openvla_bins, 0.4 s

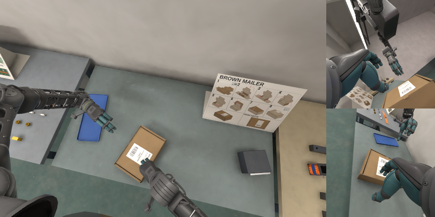R -55 300 727, 12 47 88, -68 -61 42, 73, tips 15 4 124, 21 94 125, 4 92 126, -13 90 122. L -243 92 751, 70 65 31, -40 0 92, 60, tips 15 -9 124, 24 -84 125, 6 -84 126, -10 -41 66. Base. Head 26 69. Camera 1717, 0 -36 -93

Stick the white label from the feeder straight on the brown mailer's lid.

152 165 70 128 128 128 188 128 128 128 128 127 128 128 128 128 128 128 128 128 128 128 128 128 128 159 128 128 128 128 128 128 128 128 128 128 128 128 128 128 128 128 128
